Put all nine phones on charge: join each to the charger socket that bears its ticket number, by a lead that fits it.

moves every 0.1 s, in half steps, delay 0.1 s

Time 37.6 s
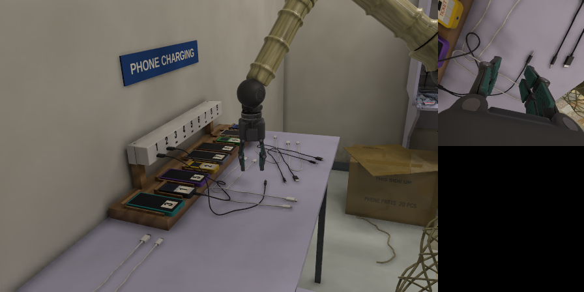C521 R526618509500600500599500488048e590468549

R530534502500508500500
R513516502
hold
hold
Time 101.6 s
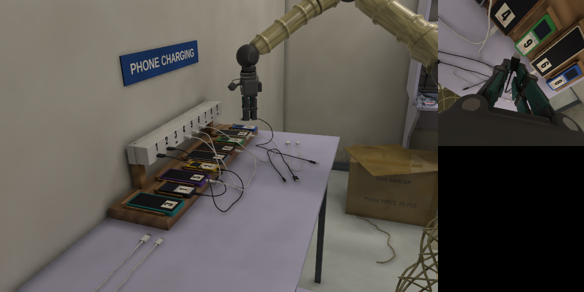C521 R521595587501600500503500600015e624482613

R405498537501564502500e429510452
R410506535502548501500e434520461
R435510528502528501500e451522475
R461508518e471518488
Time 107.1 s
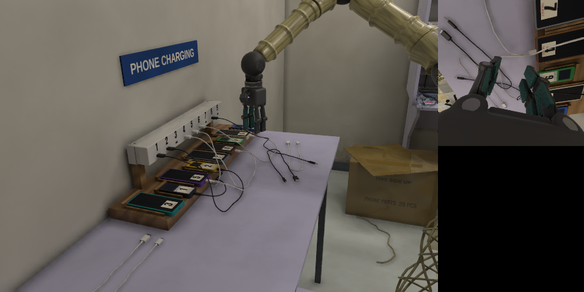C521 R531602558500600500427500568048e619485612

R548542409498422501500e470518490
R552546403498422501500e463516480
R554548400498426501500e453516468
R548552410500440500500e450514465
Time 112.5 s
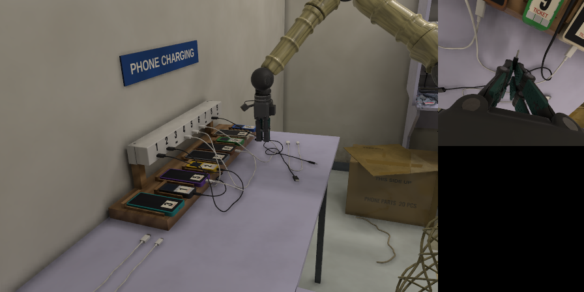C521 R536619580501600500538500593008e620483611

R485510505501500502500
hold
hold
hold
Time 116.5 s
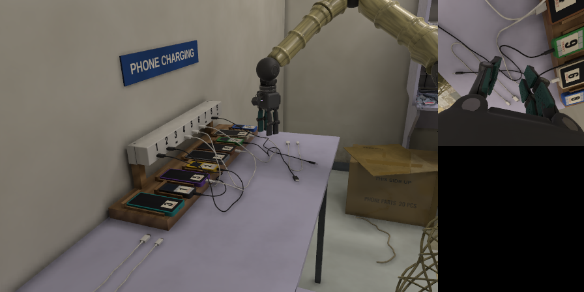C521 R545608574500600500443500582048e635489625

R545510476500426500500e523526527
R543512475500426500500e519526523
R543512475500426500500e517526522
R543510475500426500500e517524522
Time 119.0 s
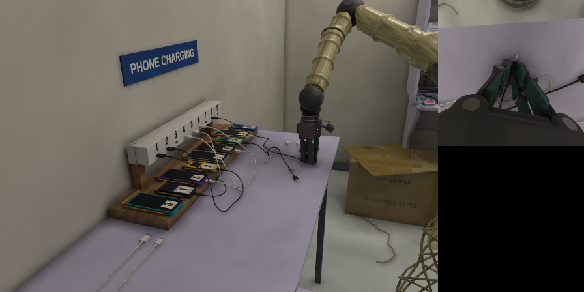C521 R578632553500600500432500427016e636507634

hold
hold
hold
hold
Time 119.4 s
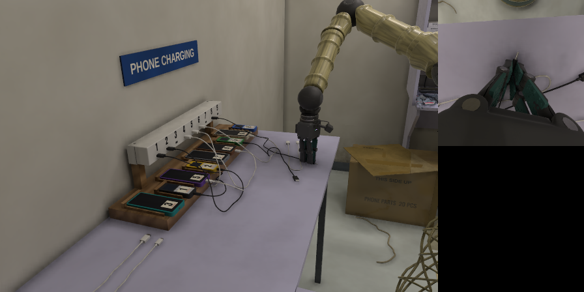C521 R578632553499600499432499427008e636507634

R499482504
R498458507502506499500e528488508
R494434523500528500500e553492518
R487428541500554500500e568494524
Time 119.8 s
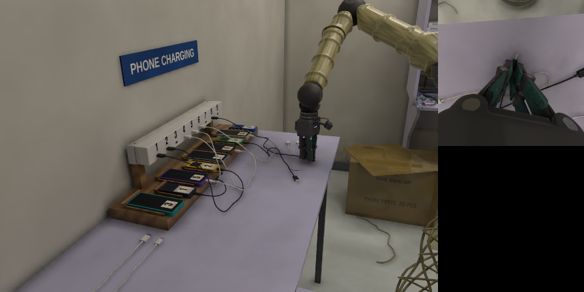C521 R577626555500600500429500430007e643505637

R482444558499570498500e565500522
R481466568501576498500e553504518
R479484569501578498500e541502513
R481490564502576499500e531492505
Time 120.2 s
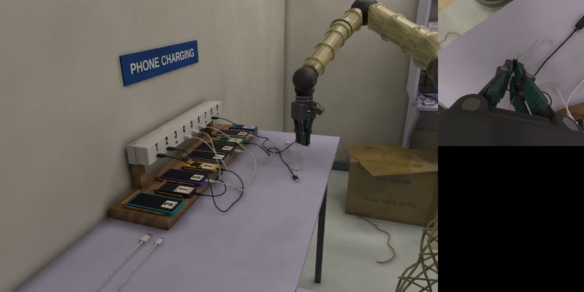C521 R574615568500600499403500474007e656506641

R484494557502572499500e512454484
R486496552502566499500e494414460
R486496550502566499500e488406452
R484494553502570499500e489426457
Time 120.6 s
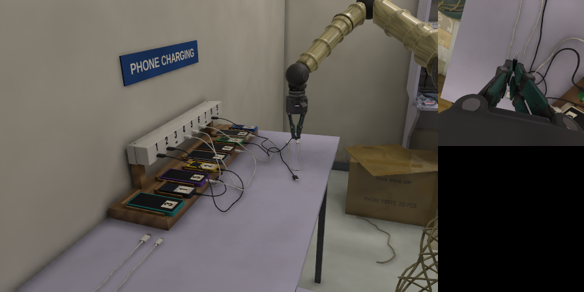C521 R570615581500600499404500527007e657492635

R484492557502574499500e492444465
R484496559502576499500e494458473
R484496557500576500500e491462471
R483496555500576500500e486460467
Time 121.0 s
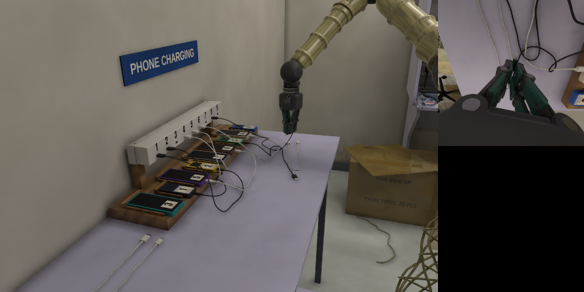C521 R567614593500600500433500574007e655482628

R484494557502574499500e474448454
R481496562502574499500e448426424
R476498566502576499500e428422405
R468502568502578499500e433456430
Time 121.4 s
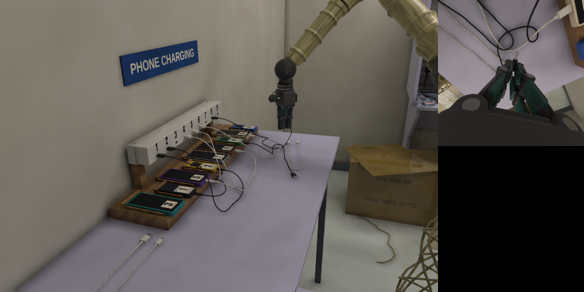C521 R563613607500600499484501599007e645469614

R462512568502572499500
R453528566500562500500
R450534550501546502500
R460528527502522501500
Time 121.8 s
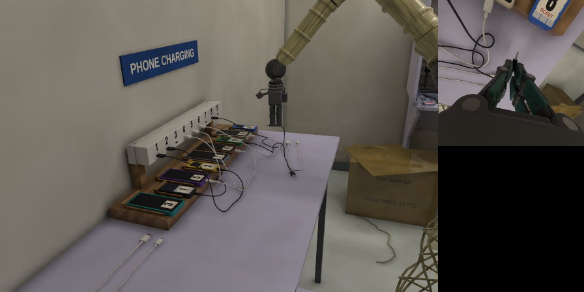C521 R554617621500600499534501594007e633472610

R478516509502506501500
R492504500
hold
hold
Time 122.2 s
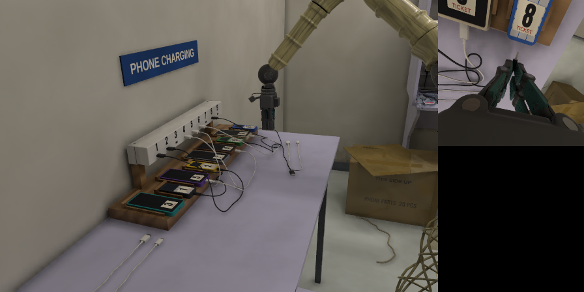C521 R549620623500600500540500592007e629474610

hold
hold
hold
R494502500
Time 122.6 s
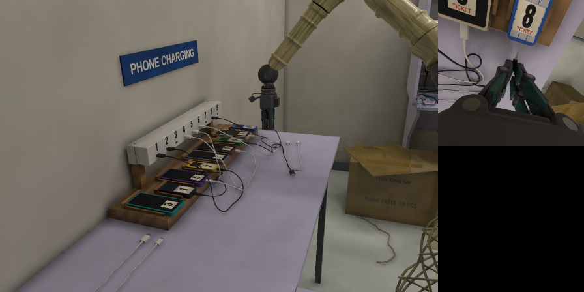C521 R549621624500600500540500592007e629474610

R487508504
R485508506
R487504506
R490500503
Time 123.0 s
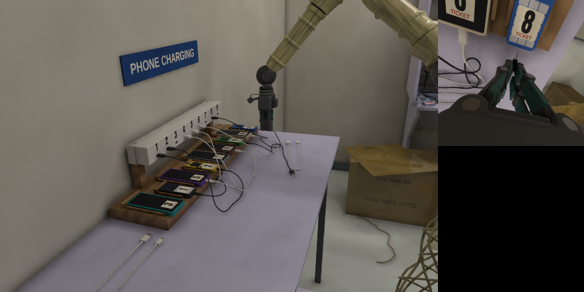C521 R547622625500600500540500592007e627476611

R490498501
R487498504
R479498508e497512509
R478500511e497514509
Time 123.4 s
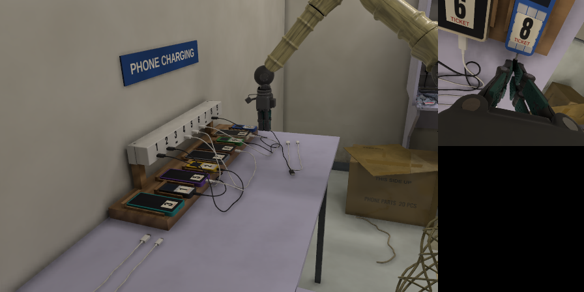C521 R544622625500600500539500592007e626478612

R481500508
R481500508
hold
hold
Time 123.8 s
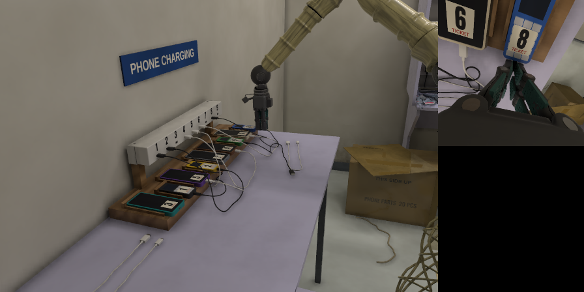C521 R542622626501600499539500592007e625480613

hold
R496502501
R500502500501500504512
R502502499
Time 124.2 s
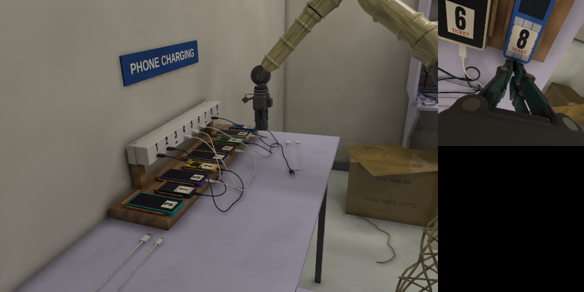C521 R542622626500600500539500592008e626479612

hold
hold
R501492498
R501472498
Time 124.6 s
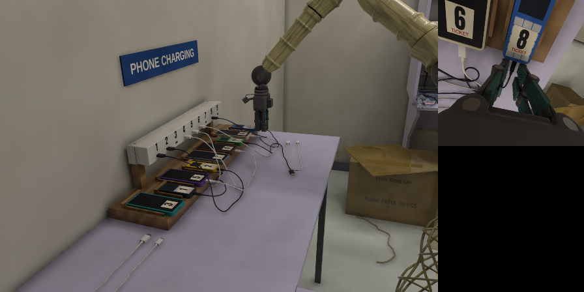C521 R542622626500600500539500592019e626479612

R504448493500496500529
R508422472500484500500
R513416446500468500500e546452486
R520446413502450499500e536464489
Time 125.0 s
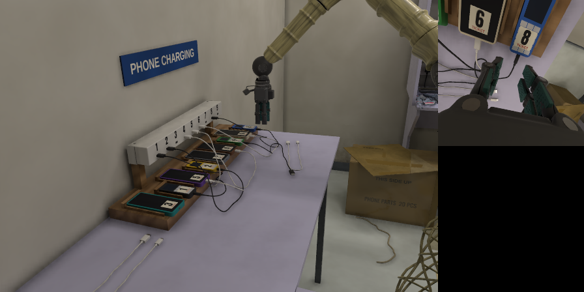C521 R544608621499600500528501596048e634470610

R523484389502438499500
R521510383499430498500
R520516385498424499500e496504501
R519518390498422501500e494510508
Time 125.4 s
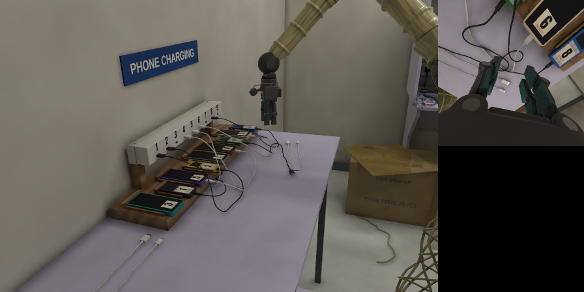C521 R548607597500600500477500597048e635467607

R521516394498424501500e490512507
R519516394498424501500e484514503
R519516394500424500500e479516500
R521516394500424500500
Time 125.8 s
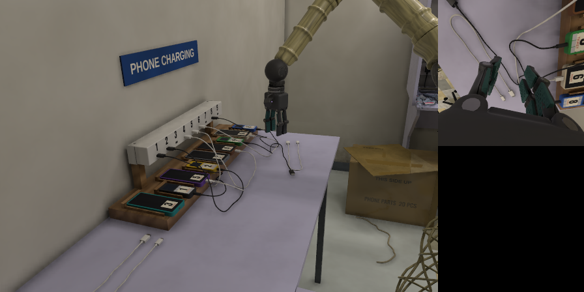C521 R552611574500600501427499569048e631469607

R521518389498424499500
R522520385498428499500e454514480
R521524383498432501500e445512470
R519532396498444501500e440512461
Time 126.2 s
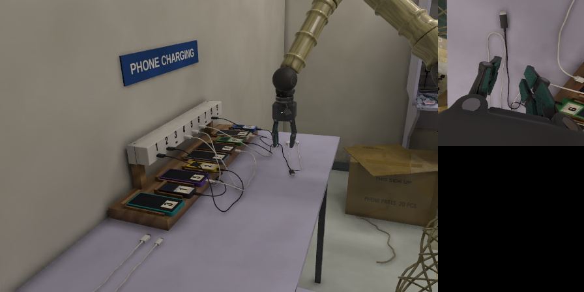C521 R557615550500600501402500521048e621471602

R517540416498460501500e440514459
R511538445498480501500
R505530469498494501500
R503516489
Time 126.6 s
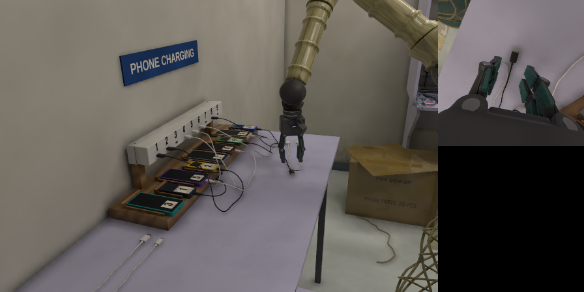C521 R559623536500600501400500501048e610473593

R501504498498500499500
hold
hold
hold
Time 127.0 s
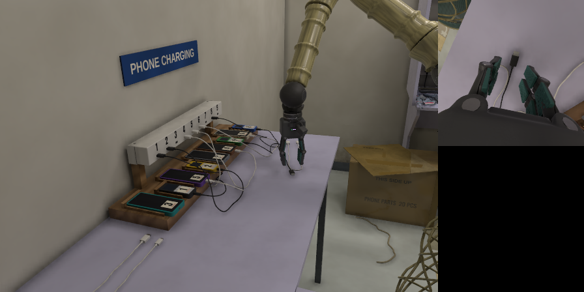C521 R559624536500600500400500501048e610474594

hold
R499510502501498502476
R496524507501494502500
R496534507502494499500
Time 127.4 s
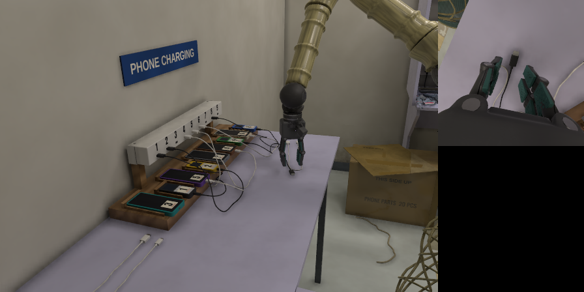C521 R559626537500600500400500499026e608475593

R499534504500494500500e480518496
R499526498e484516496
R501514496e488510493
R501506496e492502494
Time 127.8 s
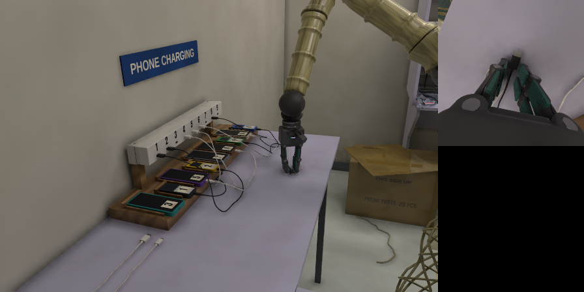C521 R558632537500600500400500496024e604478592

Re497500497
R501500498
R499500498500500500490
R499500498500500500476
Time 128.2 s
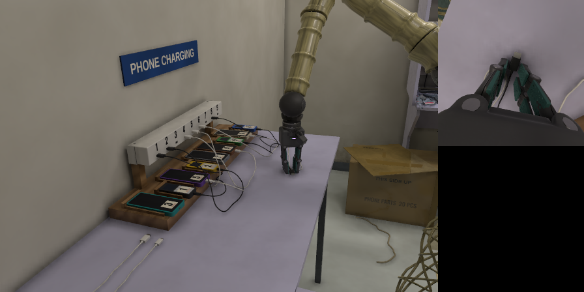C521 R558632537500600500400500496023e604478592

hold
hold
hold
hold
R500476500
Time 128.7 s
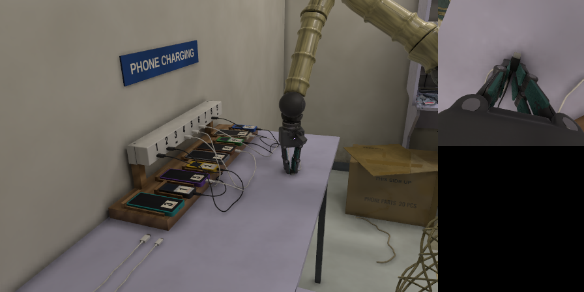C521 R558632537500600500400500496015e604478592

R499450502500504500500e537480520
R492422517500520500500e557470531
R481408535500538500500e571464535
R464416563501556498500e569470534
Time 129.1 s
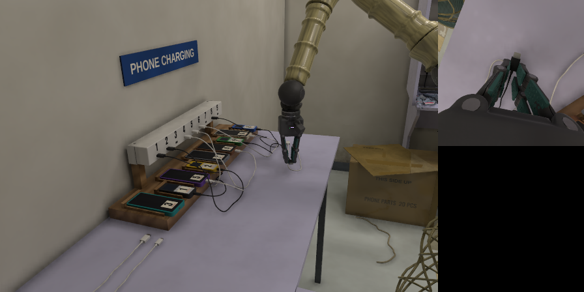C521 R556617541499600500401499511015e616471597

R452436585501568498500e554480528
R445454596500574500500e539486518
R445464596502578499500e525486505
R450468592502578499500
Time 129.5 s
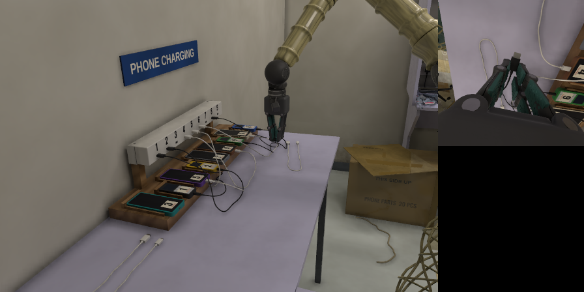C521 R546606560500600499420500561015e625469602

R450470590502578499500
R452472590502578499500e500486487
R450472590502578499500e496490487
R446470593502578499500e489492484
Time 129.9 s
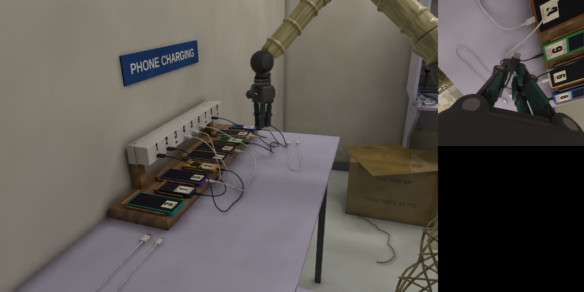C521 R535599580500600499468501595015e626466601

R443470594502576499500e480498483
R431478591502574501500e466510483
R420486589502568501500
R415498571502554499500
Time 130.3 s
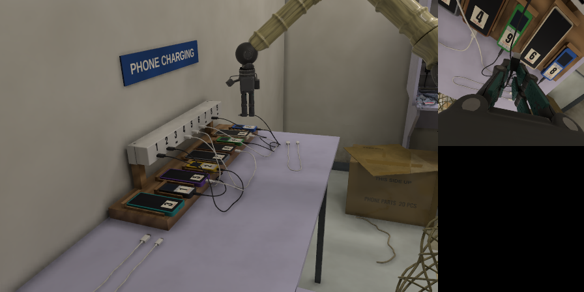C521 R521594600500600499523500597015e619469598

R419506551502536499500
R438508531502518501500
R461506516
R483502505
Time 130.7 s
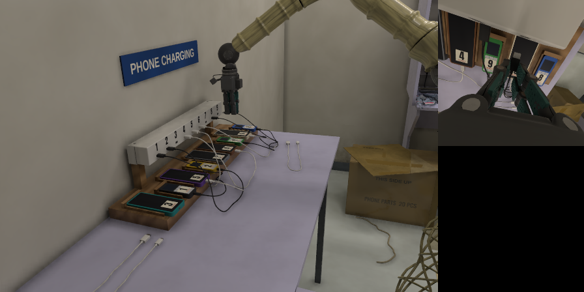C521 R507596609501600500539500592015e609476595

hold
hold
hold
R502500499
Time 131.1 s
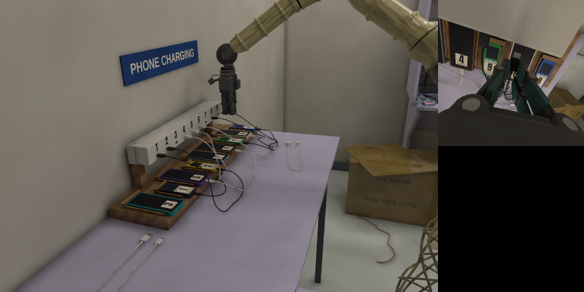C521 R506596609500600500539500592015e608476595

hold
R500500500
R492504500
R486508502
